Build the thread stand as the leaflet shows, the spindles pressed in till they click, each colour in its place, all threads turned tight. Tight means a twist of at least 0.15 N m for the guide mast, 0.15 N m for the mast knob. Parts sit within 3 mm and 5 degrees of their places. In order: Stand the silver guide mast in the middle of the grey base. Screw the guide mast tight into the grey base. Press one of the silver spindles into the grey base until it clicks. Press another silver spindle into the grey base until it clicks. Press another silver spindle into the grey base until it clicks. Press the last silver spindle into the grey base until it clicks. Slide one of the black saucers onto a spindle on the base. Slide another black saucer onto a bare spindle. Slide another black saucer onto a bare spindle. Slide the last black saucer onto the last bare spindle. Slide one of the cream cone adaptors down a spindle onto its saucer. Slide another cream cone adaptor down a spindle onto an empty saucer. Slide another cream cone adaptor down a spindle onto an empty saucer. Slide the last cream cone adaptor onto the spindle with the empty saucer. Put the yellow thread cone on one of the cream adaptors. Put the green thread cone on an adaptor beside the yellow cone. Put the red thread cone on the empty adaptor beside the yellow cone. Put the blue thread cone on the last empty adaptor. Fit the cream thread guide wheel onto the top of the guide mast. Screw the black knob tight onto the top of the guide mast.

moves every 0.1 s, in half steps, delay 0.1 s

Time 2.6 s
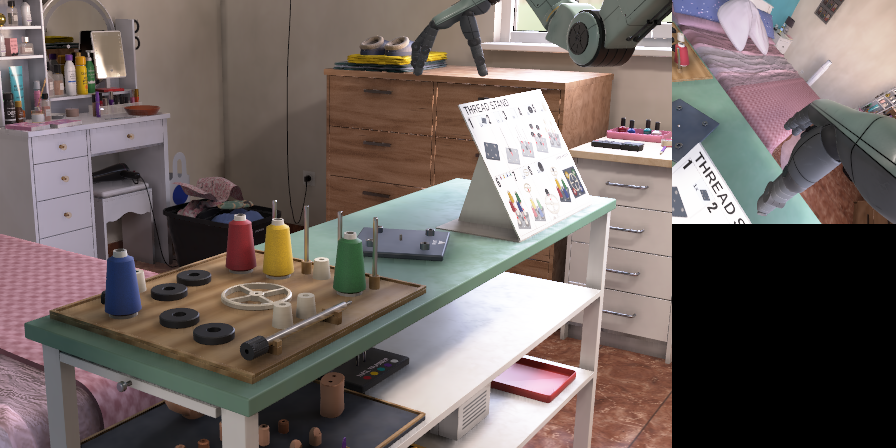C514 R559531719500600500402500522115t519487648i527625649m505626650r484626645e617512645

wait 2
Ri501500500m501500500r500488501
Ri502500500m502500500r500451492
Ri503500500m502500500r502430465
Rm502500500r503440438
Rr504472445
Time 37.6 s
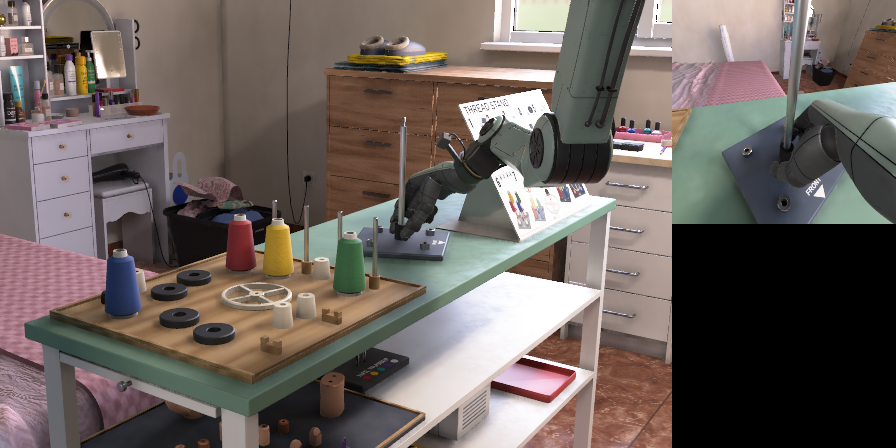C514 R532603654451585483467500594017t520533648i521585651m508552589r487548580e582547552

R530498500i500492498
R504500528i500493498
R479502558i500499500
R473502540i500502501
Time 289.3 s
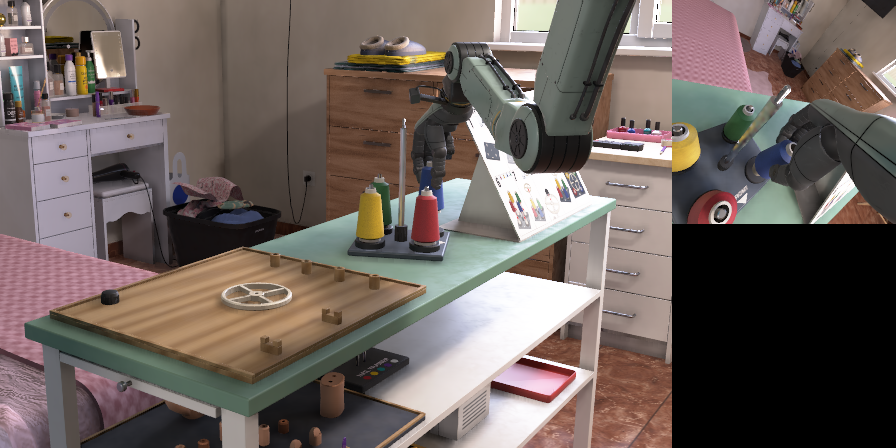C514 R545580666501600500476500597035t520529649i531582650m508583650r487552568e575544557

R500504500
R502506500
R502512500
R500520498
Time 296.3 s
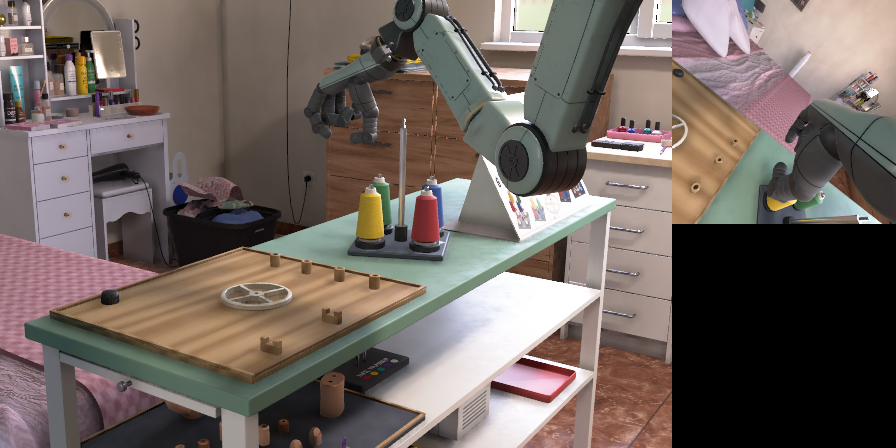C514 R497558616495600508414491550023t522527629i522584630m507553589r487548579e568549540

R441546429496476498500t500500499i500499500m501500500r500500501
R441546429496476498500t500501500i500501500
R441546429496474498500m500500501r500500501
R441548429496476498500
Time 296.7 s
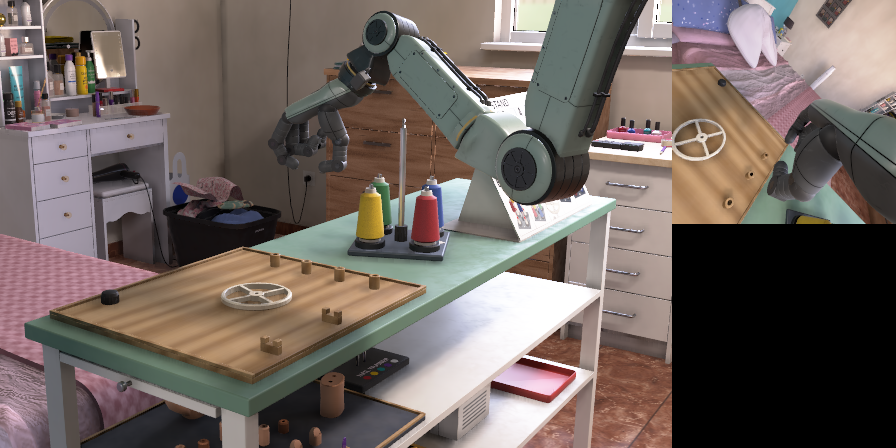C514 R483569600496600505406495533021t522528629i523584630m508553589r487548580e567550534

R445550431496478498500
R451550435496478498500
R459548443498482498500
R465546450498484500500
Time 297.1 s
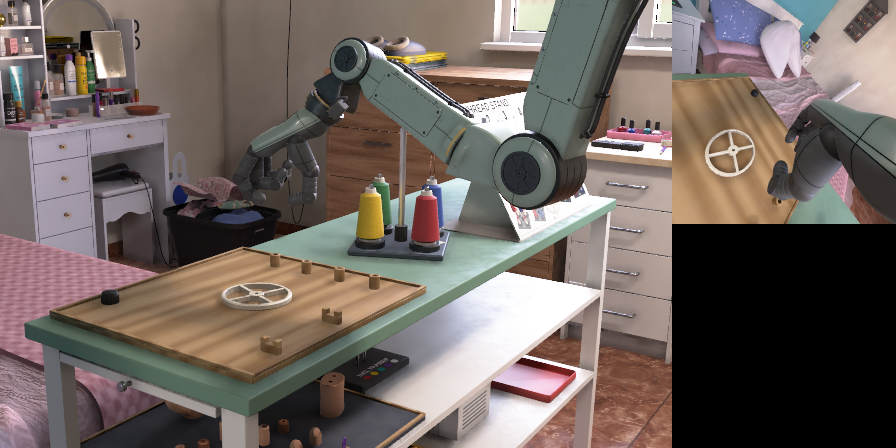C514 R471581584499600502401499516021t522528629i523584630m508553590r487548580e565551531

R473544460496488500500
R480542468496492498500
R488538478498494498500
R494532488
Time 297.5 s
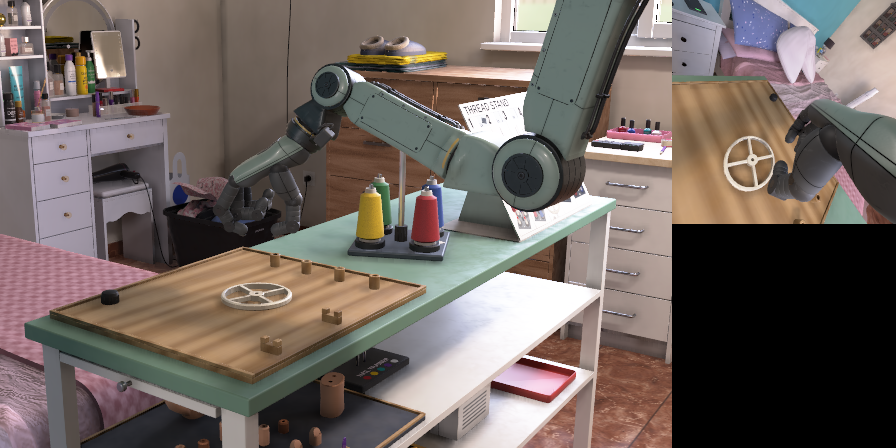C514 R468589578501600500400501510021t522528629i523584630m508553590r487548580e565551529

R498518494
hold
hold
hold
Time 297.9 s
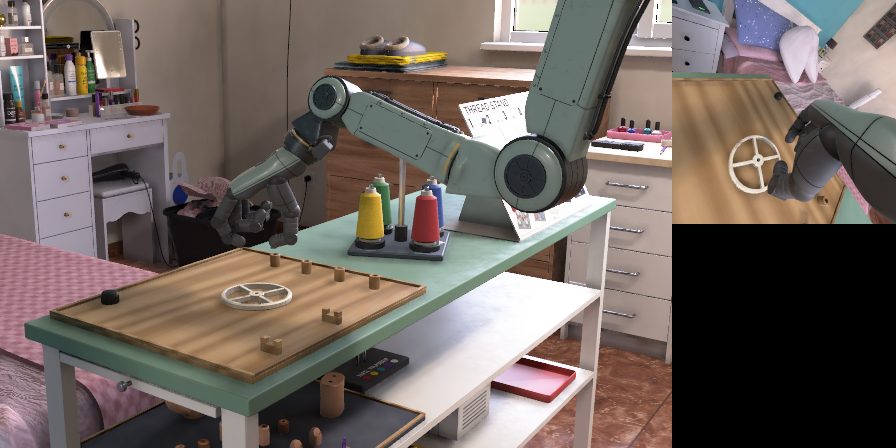C514 R467592577500600500400500510021t522528629i523584630m508553590r487548580e565551529

R500522492
R498544484
R498552482
R500554486
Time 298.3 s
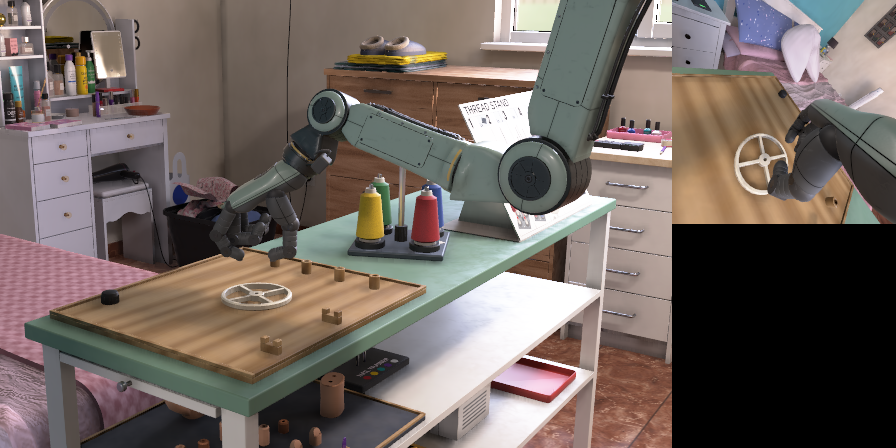C514 R467599574500600500400500510021t522528629i523584630m508553590r487548580e567552527

R500550494
R500542498
R500534500
R500524500
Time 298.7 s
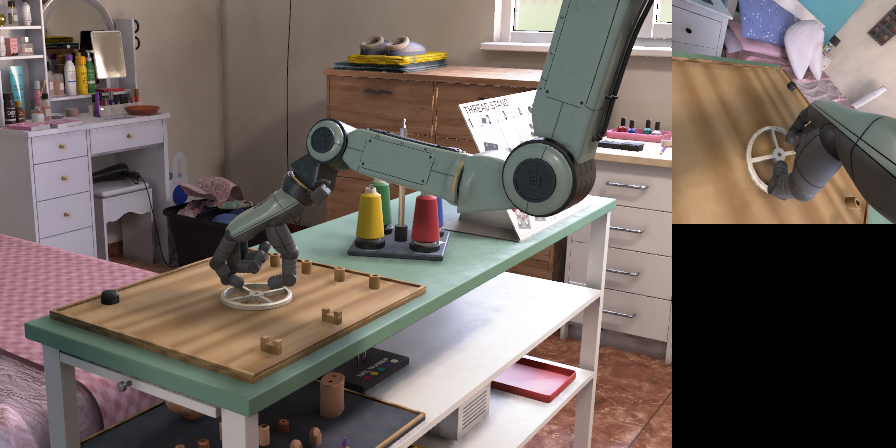C514 R467609574500600500400500510021t522528629i523584630m508553590r487548580e568552526

R500512500
hold
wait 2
R500504500t500504500i500497500
R500508500t500505500i500495500
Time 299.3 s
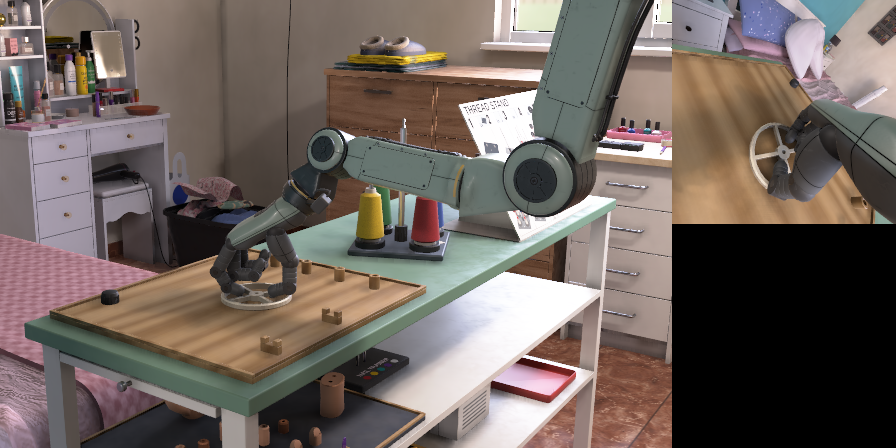C514 R467611574500600500400500510021t522529629i523584630m508553590r487548580e568552526

hold
Ri501495500
Rt500503500i501495500
Ri501495500
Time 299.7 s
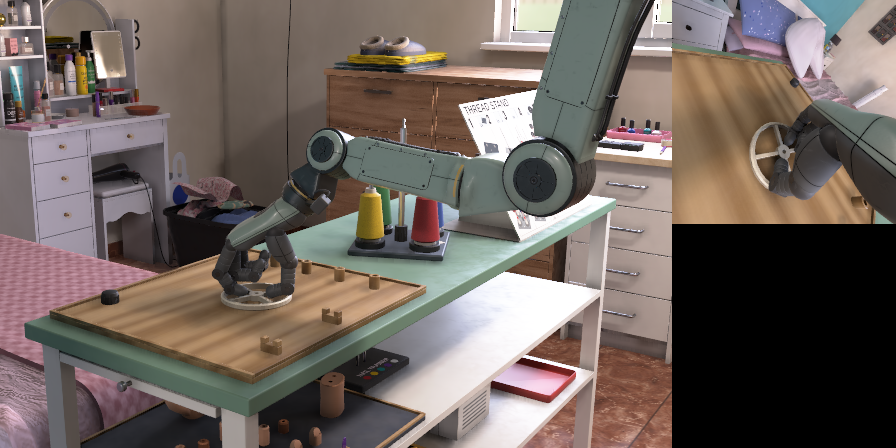C514 R467611574501600500400501510014t522532629i524577630m508553590r487548580e567552526

Rt500503499i500495500
Rt500504499i499500500
Rt500505500i500501500
Rt500499500i500499500
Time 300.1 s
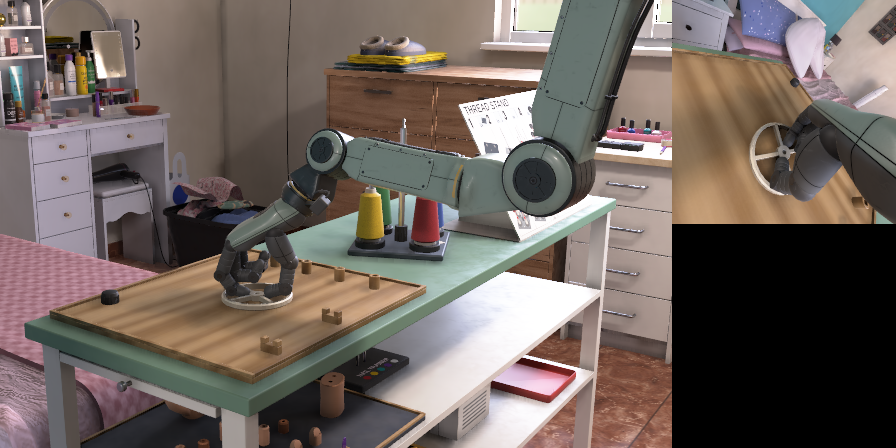C514 R467612574500600500400500510010t522535629i524575631m508553590r487548580e567552526

Rt501501499i501496499m500500498r500500498
Rt501502498i501495498m500500496r500500496
hold
Rt500503499i500496499m500500496r500500496
Rm500500496r500500497
Rm500500496r500500497
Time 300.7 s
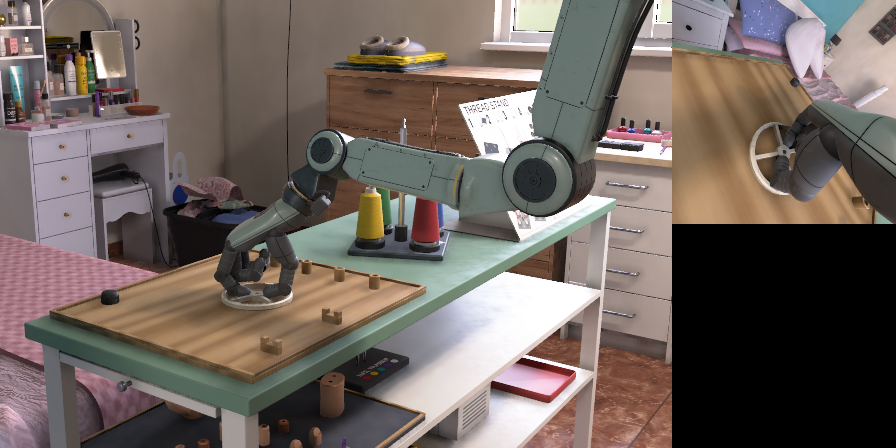C514 R467612574500600500400500510008t523536628i524574631m508553585r487548575e568552526

Rm500500496r500500497
hold
R500500500m500500497r500501497
R500484500
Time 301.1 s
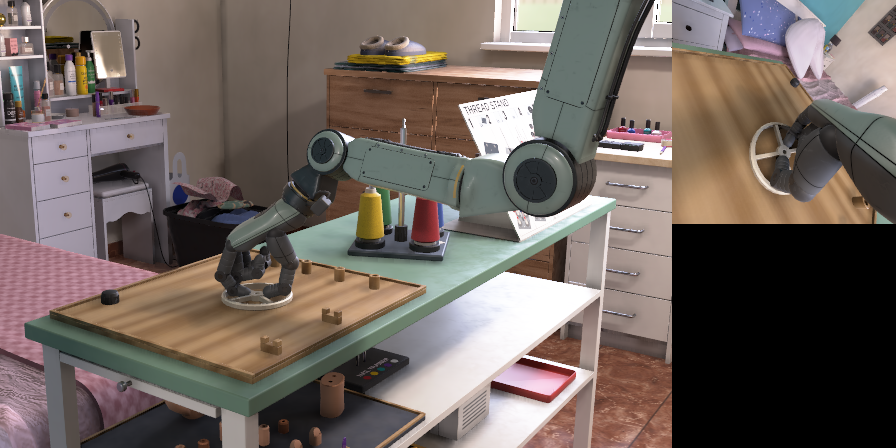C514 R467612574500600500400500510008t522536628i524574631m508553580r487548572e568552526

R502462502
R504444512500502502500i501496498m500501499r500502499
R510436524500506502500
R519430542500510500500
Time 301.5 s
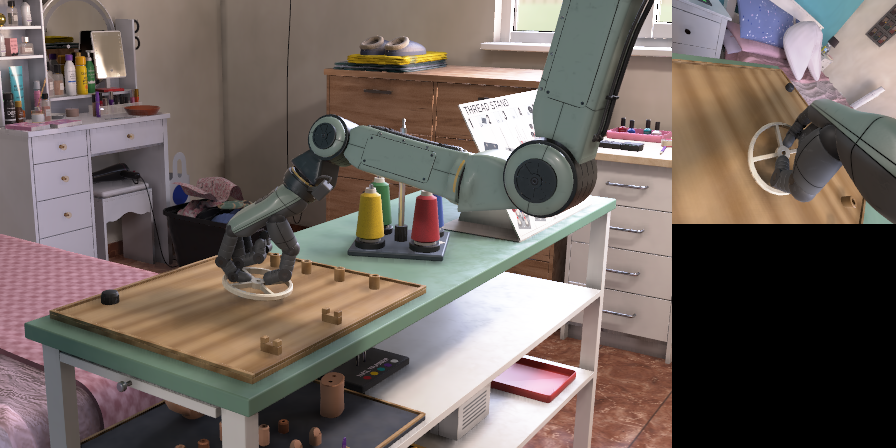C514 R467602575499600500401499511008t522536628i524573631m508553578r487550570e568552527

R525428558498514500500
R531430568498516500500
R535434574498518500500
R537438578500520498500
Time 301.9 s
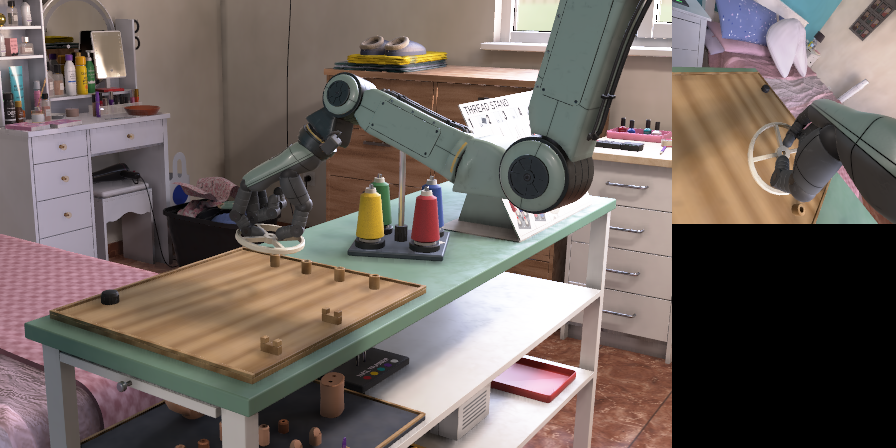C514 R475585590498600499403498524008t522536628i524573631m508554578r487551569e567551531

R537438580500520498500
R541440579500520498500
R543442579500520500500
R545444577500520500500
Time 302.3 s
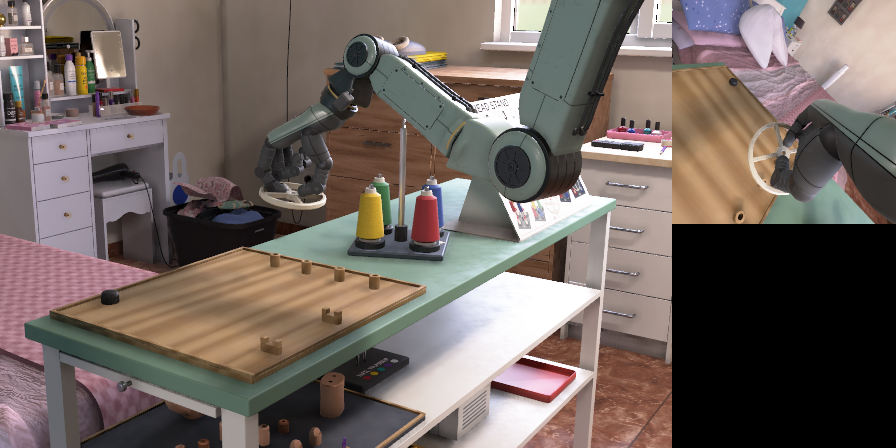C514 R483573606498600500407499537008t522536628i524573631m508554578r487551569e564549539

R547444577500522498500
R549444577500522498500
R553446575500520500500
R557450573500520500500
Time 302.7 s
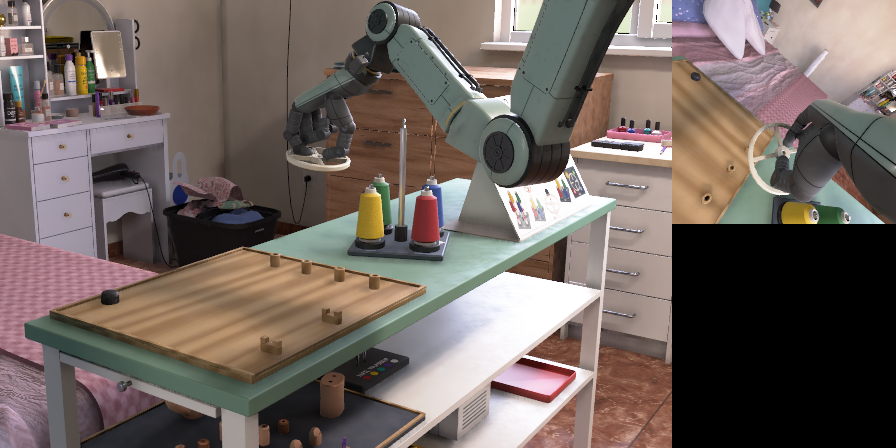C514 R493561623498600499414498552008t522536628i524573631m508554578r487551569e563545550

R561452573502522498500
R563454571502522498500
R567456567502520500500
R569462563500520498500
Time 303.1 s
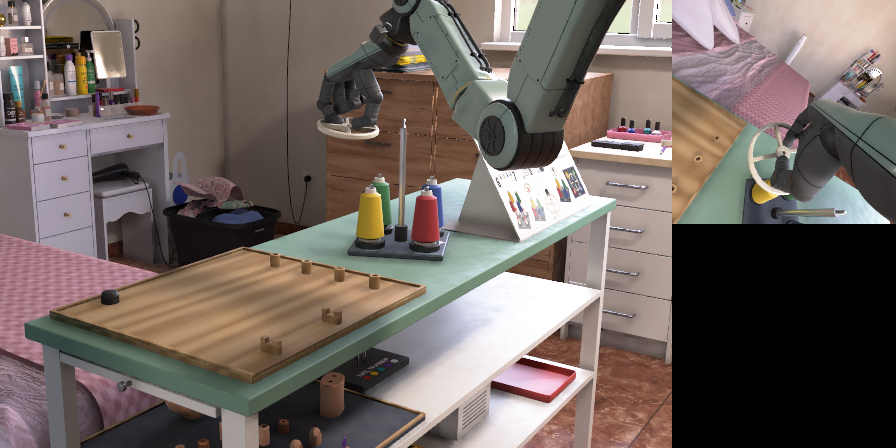C514 R507550639498600500424498565008t522536628i524573631m508554578r487551569e565541560

R569468561500518498500
R567476555502516498500
R563484547502514498500
R555494537500512498500
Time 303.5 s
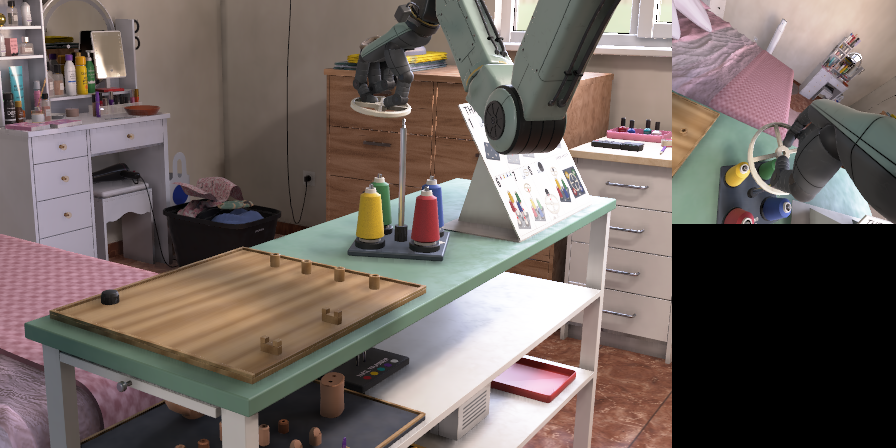C514 R523544652498600501433498574008t522536628i524573631m508554578r487551569e569538567

R544504527500510496500
R526518516
R508528504
R500520498500500500500
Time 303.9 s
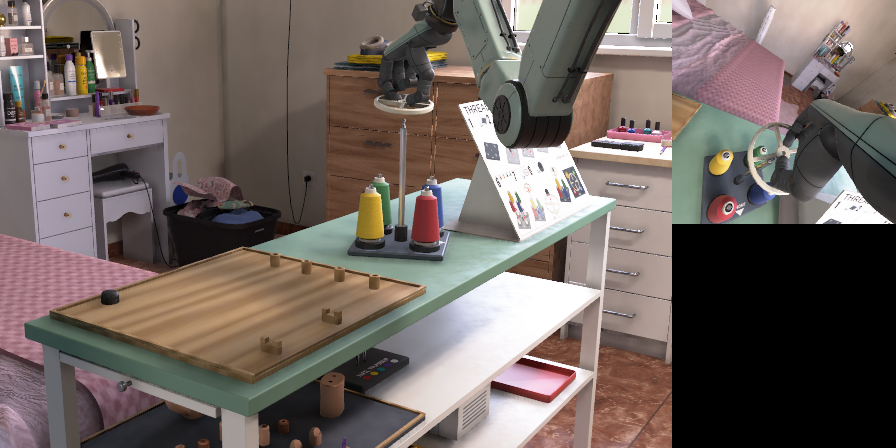C514 R531546658500600500438500578008t522536628i524573631m508554578r487551569e571538568

R498506498
hold
hold
R500502500498498498500
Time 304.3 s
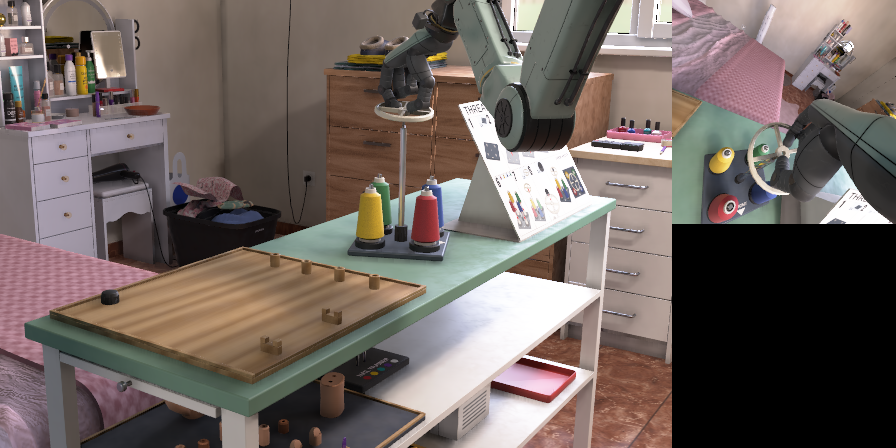C514 R531548657500600500438500578008t522536628i524573631m508554578r487551569e571538567

R498502500494496498500
R498502500492496498500
R500502502492496498500
R500500502494496498500
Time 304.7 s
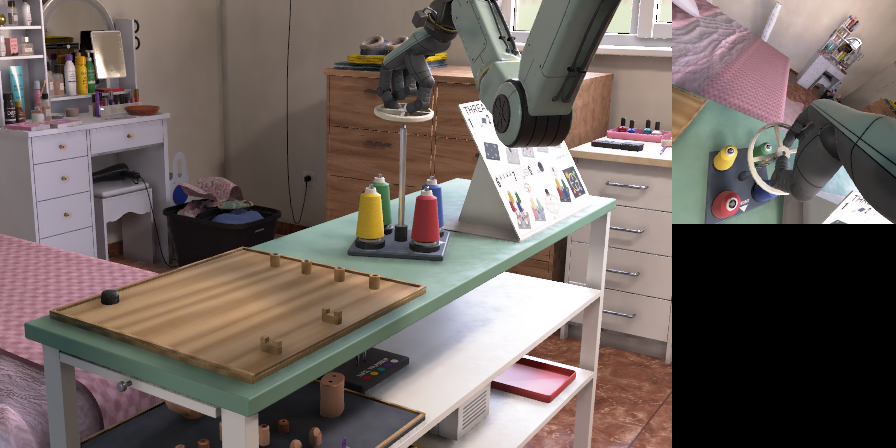C514 R530548657501600495435505576008t522536628i524573631m508554578r487551569e571536570

R498500500494496498500
R498502500492496498500
R498500502492496500500
R500502502494496500500
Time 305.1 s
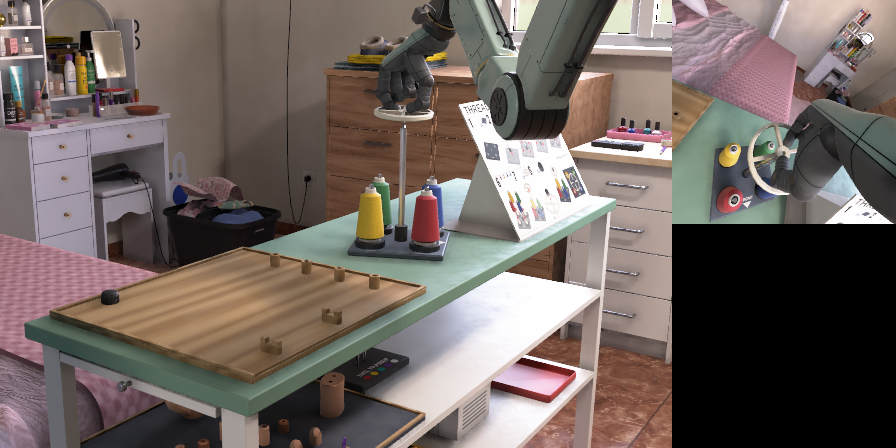C514 R530549657503599490433509574008t522536628i524573631m508554578r487551569e570534573

R500504500494496498500
R500504500
R498506500
R500508498
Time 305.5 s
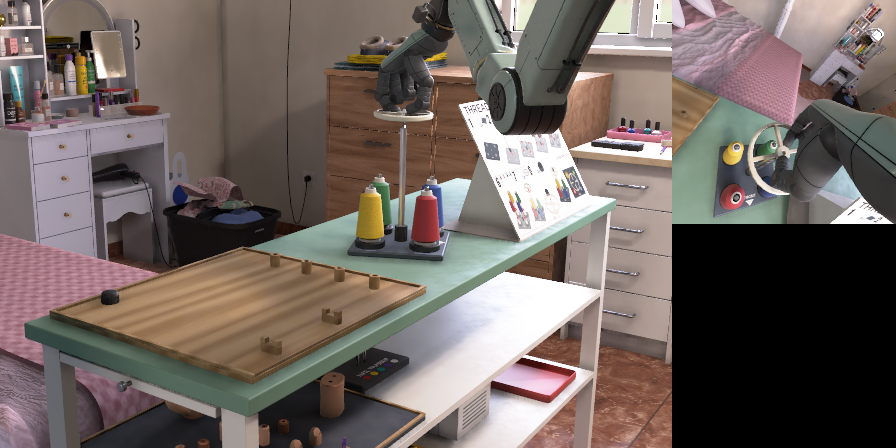C514 R530550657504599487432512572008t522536628i524573631m508554578r487551569e570533574

R500508500
R500512500
R500514500
hold
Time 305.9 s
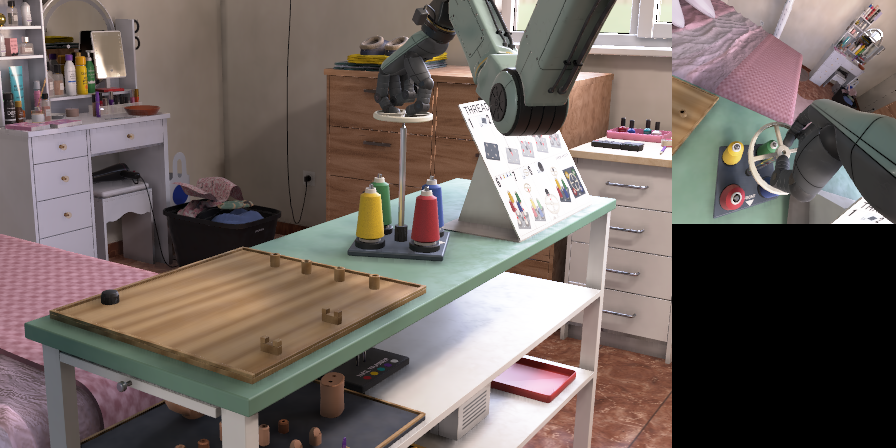C514 R530550657503599487432511572008t523537627i524574631m508554578r487551569e570533574

hold
R500508500
R500502500
R498498500
R500494500
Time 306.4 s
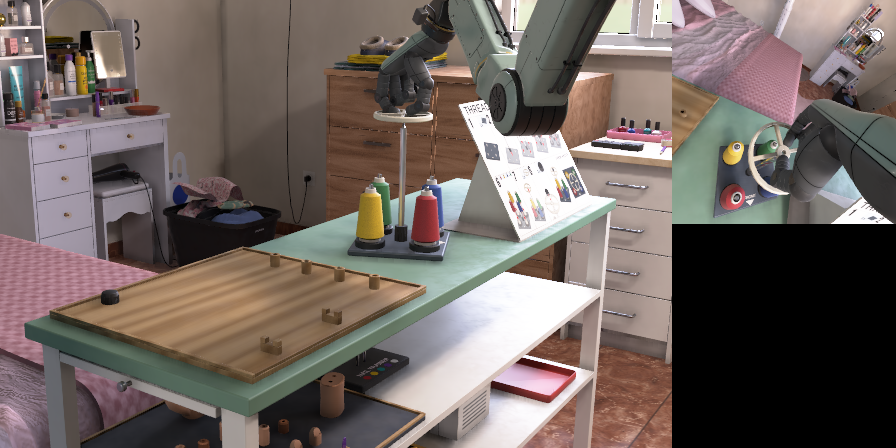C514 R530550657504599487432512572008t523537628i524574631m508554578r487551569e570533574

R500492500
hold
hold
hold
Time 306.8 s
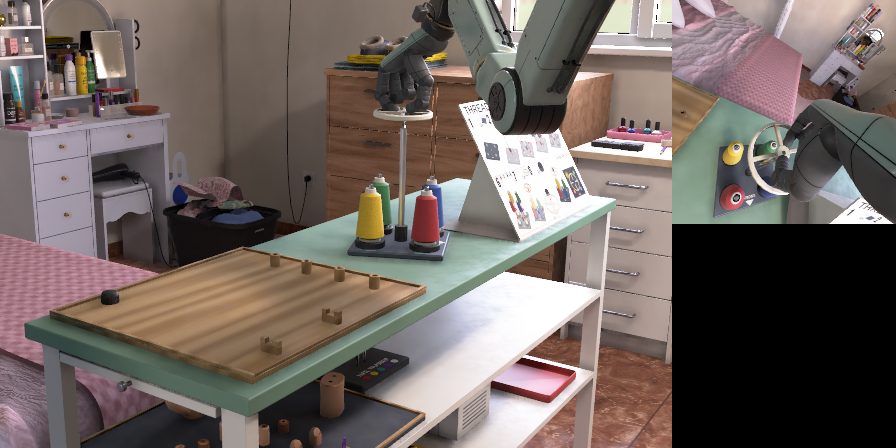C514 R530549657504599487432512572008t523537628i524574631m508554578r487551569e570533575

R500502500496500498500
hold
R500502500496498498500
R502504500494498498500
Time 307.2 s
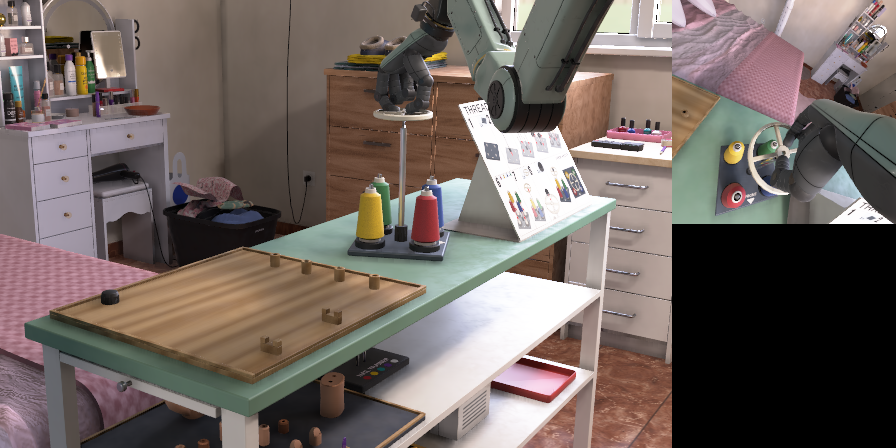C514 R530550657505599484431515571008t523537628i524574631m508554578r487551569e569532576

R502504500
R500506500
R500510500
R500510500
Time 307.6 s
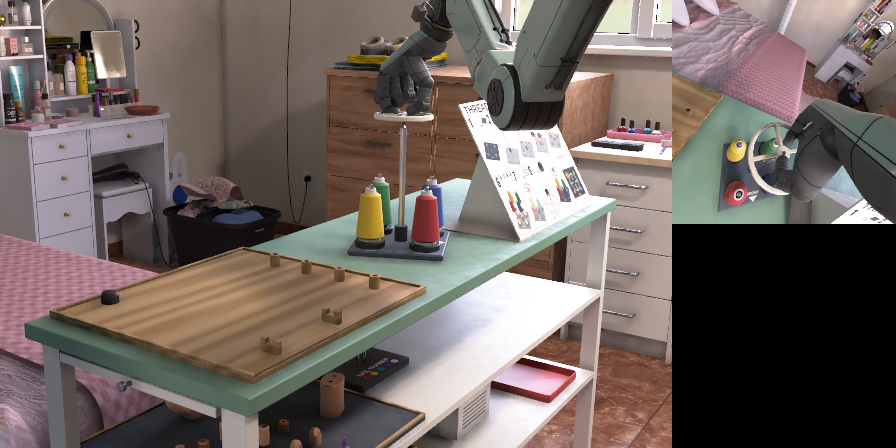C514 R531551657505598483431516571008t523536628i524574631m508554578r487551569e569532576

R498506500
hold
R500500500
hold
R500502500
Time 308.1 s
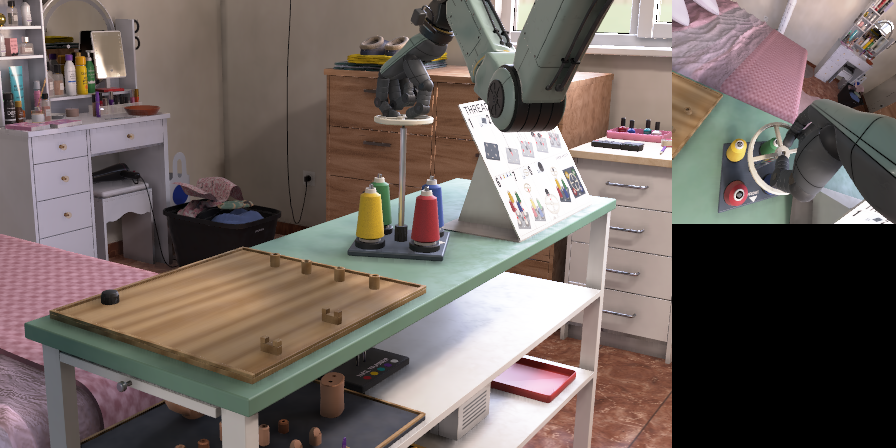C514 R530552657505598483431516571008t523536628i524573631m508554578r487551569e570532576

R500508500
R500514500
R500510500
hold
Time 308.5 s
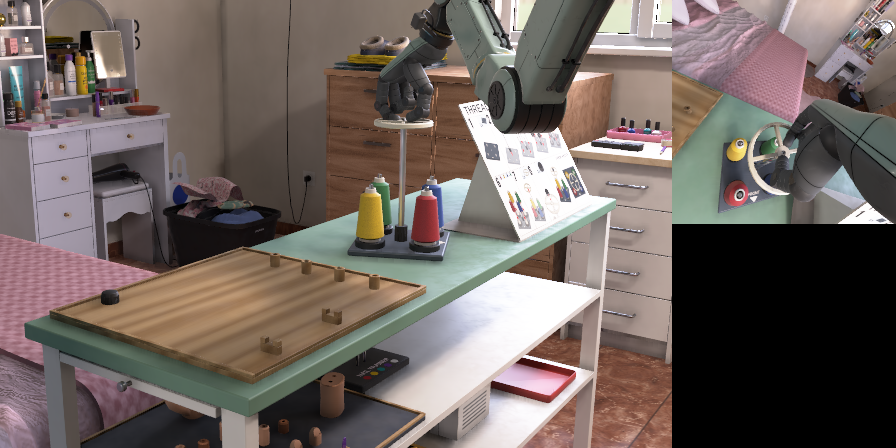C514 R530554657505598483431516571008t523536628i524574631m508554578r487551569e570533575

R500500500
hold
Rt499501500
R500498500t500501500i500499500
Rt500499500i500501500
R500498500
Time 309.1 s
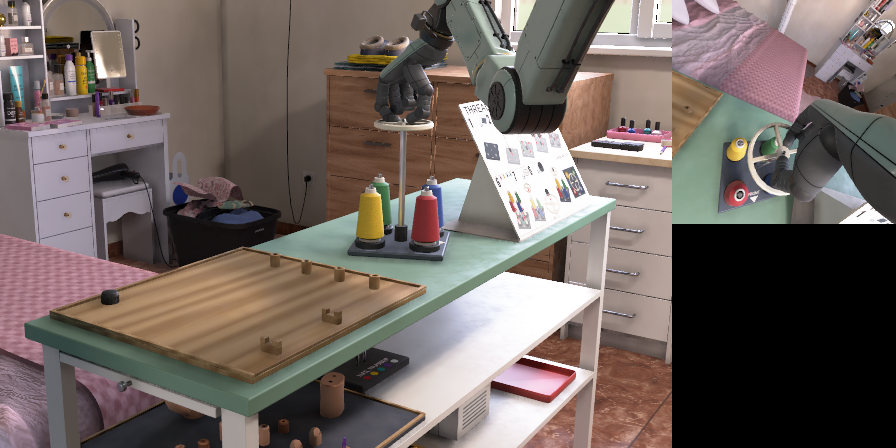C514 R530554657505598483431516571009t522536629i524574631m508554578r487551569e570533575

Rt500499500i500502500
Rt500497500i499504500m500499502r500499502
Rt500495501i499507500m500499506r500498506
Rt500496500m500500507r500498508
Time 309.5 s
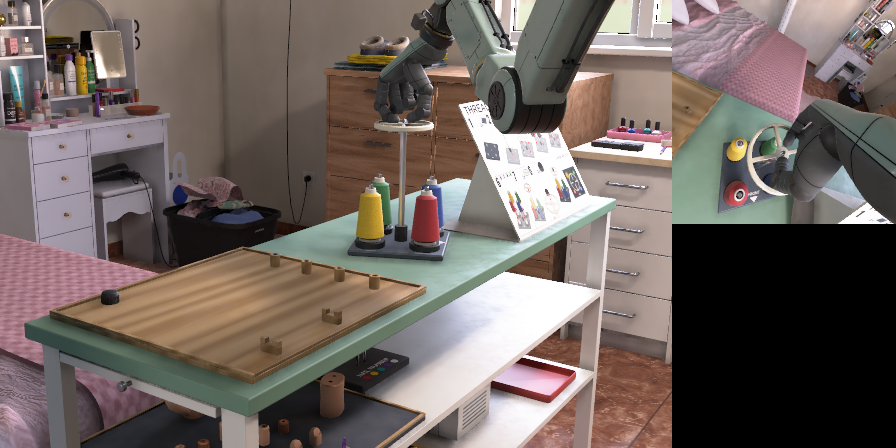C514 R531554657505598483431516571014t522533629i523578631m508553580r487550572e570533575

Rt500499500m500500507
Rm500500506r500499504
R500496500
R500478500r500500502
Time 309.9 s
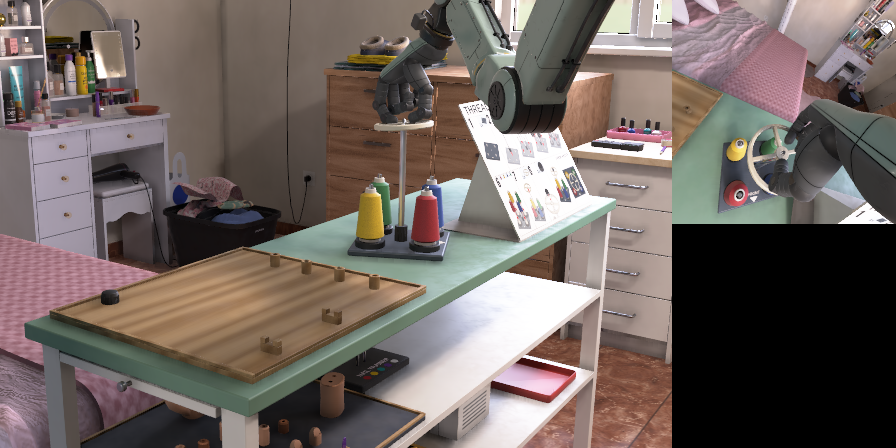C514 R531553657505598483431516571016t522532629i523581631m508553588r487548578e570533575

R498460498m500500501
R488454492500498500500
R474458486
R462472479502496502500
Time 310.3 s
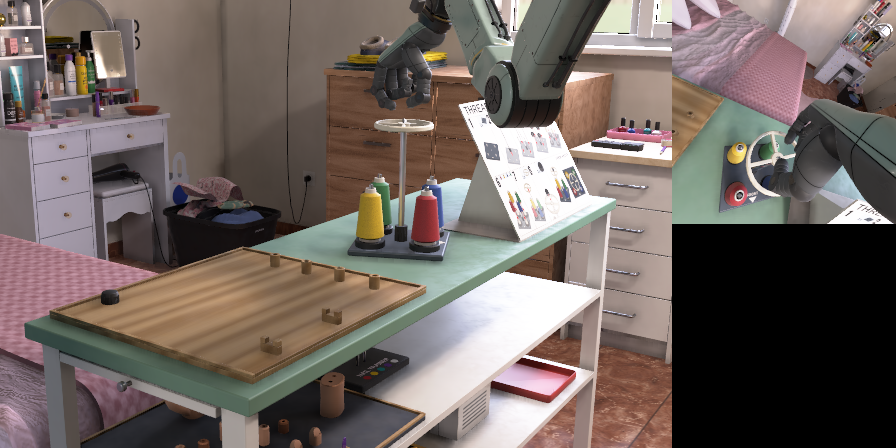C514 R528544656505598483431516570016t522532629i523582631m508553589r487549580e568530578

R458488475502494502500
R460498475500494502500
R466504478
R480504486500498500500
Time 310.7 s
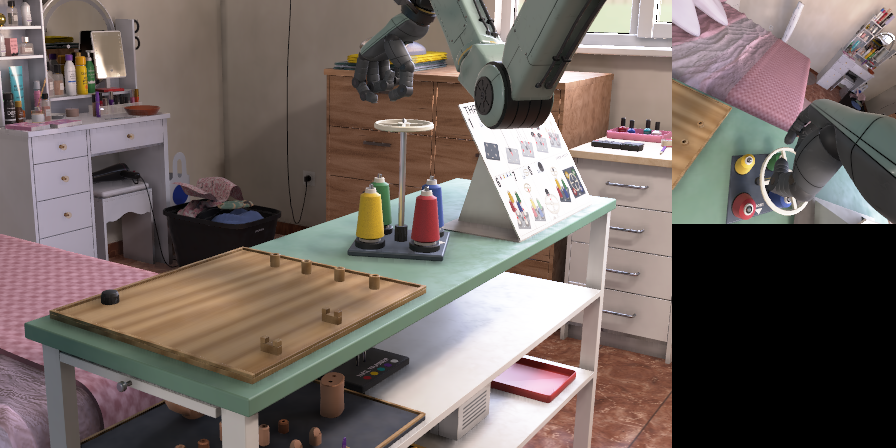C514 R519543650505599484428514568016t522532629i523582631m508553589r487549580e564531575

hold
hold
hold
Rt500499501i500501502m500500501
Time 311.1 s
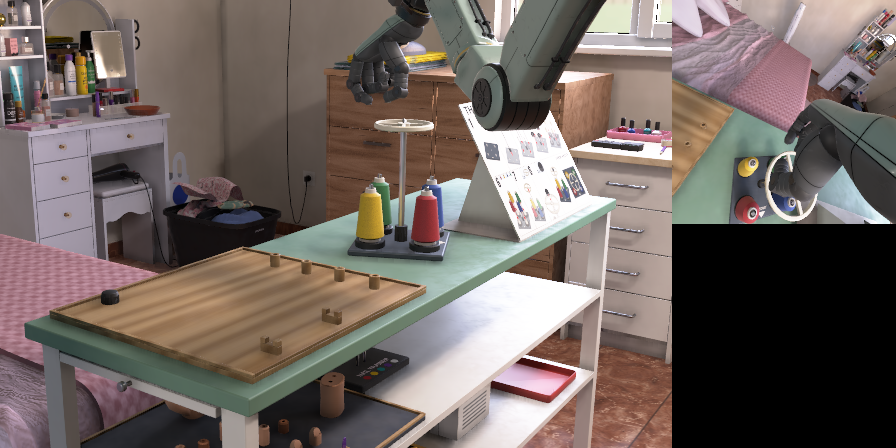C514 R518543650505599485428514568016t522532629i523582631m508553589r487549580e564531575

Rt500492510i500510512m499501514
Rt501480519i501526519m498512538
Rt501468518i503537515m499546554
Rt499466509i507530505m501562544
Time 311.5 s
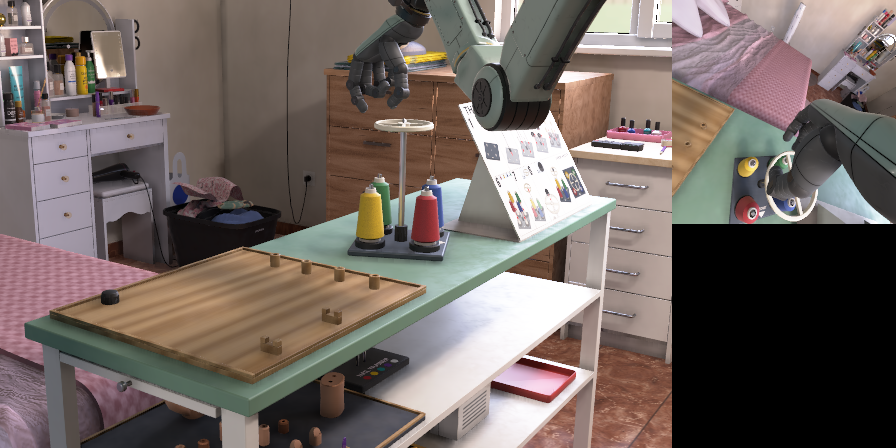C514 R518543650505599485428514568057t523512647i524609650m506566630r487549580e564531575

Rt497477501i507515499m502552520
Ri505504499m502533503
Rt498495499
Ri501504499
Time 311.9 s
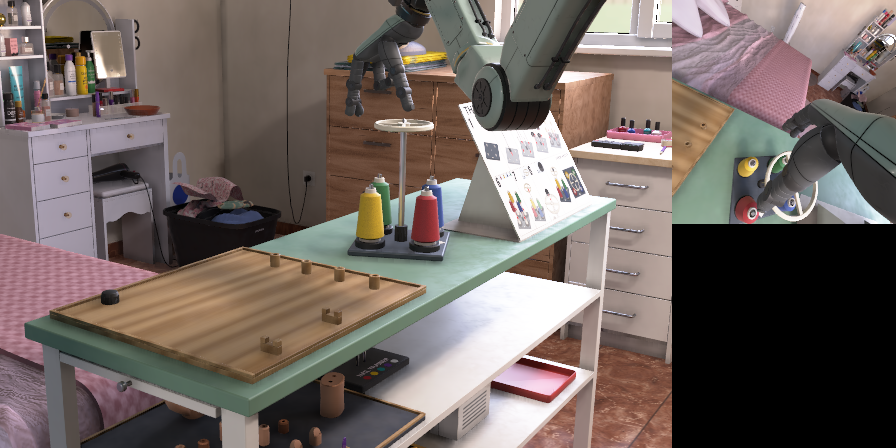C514 R518543650505599485428514568115t520488648i531624650m508623650r487549580e564531575

hold
R488504492t500505501i500496500m500495500
R466510480500496500500t500509501i500493500m500491500
R448516467502494500500t500511501i500491500m500489500
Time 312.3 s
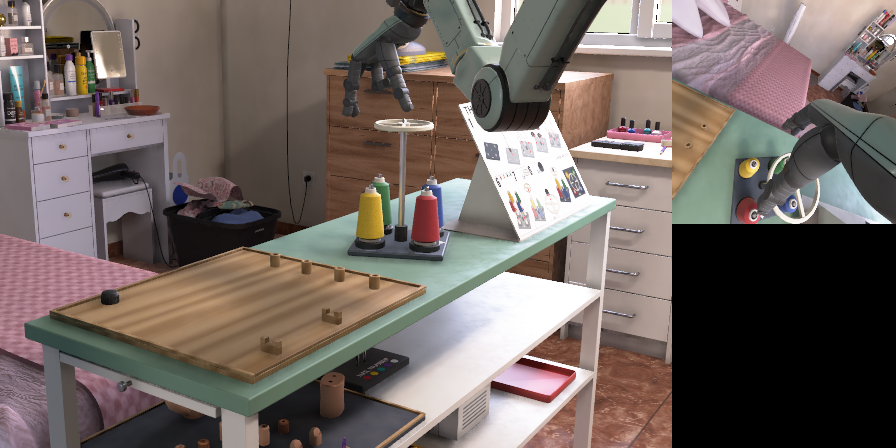C514 R515544648505599485427514567110t520491648i531619651m508620649r487549580e562532574

R435522457502492502500t500510501i500492499m500489501
R425524451502492502500t500508500i500492499m500489500
R419524447502490502500t500504499i500491500m500489500
R415528443502490502500t500502498i500491500m500489500
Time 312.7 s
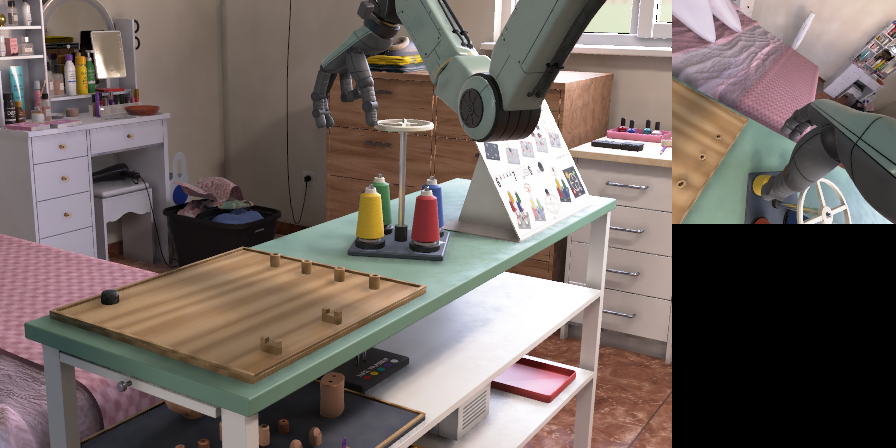C514 R499549637505599487422513562085t520503649i531608650m508606650r487549580e556535566

R415528443502490502500t500505499i500490500m500489500
R415528443502490502500t500509500i500489500m500489500
R415528441502490502500t500510500i500489500m500489500
R415526441504490504500t500511500i500489500m500490500
